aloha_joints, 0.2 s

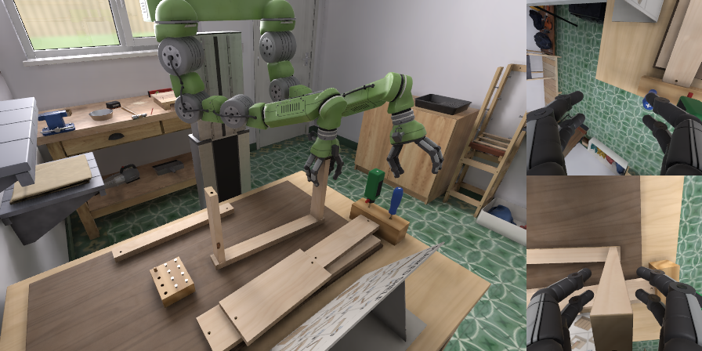R joints -35 6 71 29 49 -133 0, 485 90 214, 1 1 -100, 9 100 1, 64, tips 18 -40 147, 18 40 147, -18 40 147, -18 -40 147. L joints 5 17 52 49 34 -108 42, 704 254 290, 48 5 -88, -86 -19 -48, 89, tips 18 52 147, 18 -52 147, -18 -52 147, -18 52 147. Torso joints 798. Base. Camera 1023 -526 700, -71 48 -52, 57 82 -1
[0.086, 0.296, 0.910, 0.856, 0.598, -1.893, 0.726, 0.70, 0.018, 0.052, 0.147, 0.018, -0.052, 0.147, -0.018, -0.052, 0.147, -0.018, 0.052, 0.147, -0.616, 0.109, 1.240, 0.502, 0.860, -2.326, -0.008, 0.50, 0.018, -0.040, 0.147, 0.018, 0.040, 0.147, -0.018, 0.040, 0.147, -0.018, -0.040, 0.147, 0.798, 0.000, 0.000, 0.000]

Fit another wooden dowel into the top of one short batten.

[0.086, 0.310, 0.901, 0.846, 0.596, -1.888, 0.723, 0.71, 0.018, 0.053, 0.147, 0.018, -0.052, 0.147, -0.018, -0.052, 0.147, -0.018, 0.053, 0.147, -0.613, 0.109, 1.178, 0.518, 0.823, -2.270, -0.047, 0.51, 0.018, -0.040, 0.147, 0.018, 0.041, 0.147, -0.018, 0.040, 0.147, -0.018, -0.039, 0.146, 0.797, 0.000, 0.000, 0.000]
